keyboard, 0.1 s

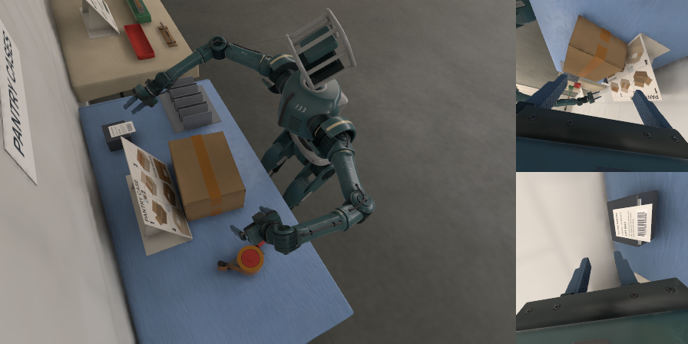R -482 1032 1058, -74 55 -40, 47 84 28, 40. L 68 912 463, -44 66 61, -79 3 -61, 110. Base. Camera 1240, 9 81 58, 99 -11 0

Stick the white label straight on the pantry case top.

R> d1 f15 w9 e1
